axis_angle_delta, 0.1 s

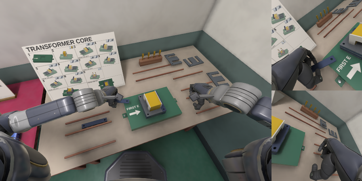R 381 -271 114, 0 0 -100, 100 0 0, 28, tips 16 17 107, 16 76 108, 6 44 74, -10 40 66, -21 40 59. L 405 101 61, -2 -21 -98, -100 6 1, 8, tips 18 -30 107, 18 -62 108, 7 -45 62, -10 -43 56, -22 -42 51. Base. Head 0 55. Camera 104 0 591, 57 0 -82, 0 -100 0

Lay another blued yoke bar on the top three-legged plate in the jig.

right position: 0.0 0.0 0.0; gripper: 2.7; thumb: 0.0 0.1 0.1; index: 0.0 0.0 0.0; middle: 0.0 0.0 0.0; ring: 0.0 0.0 0.0; little: 0.0 0.0 0.0
left position: 0.4 -1.4 0.7; rotation: -0.05 0.01 -1.00 9.0; gripper: 0.0; thumb: 0.0 -0.7 -0.3; index: 0.2 0.8 -0.4; middle: 0.0 0.0 0.0; ring: 0.0 0.0 0.0; little: 0.0 0.0 0.0
base: 0.0 0.0 0.0
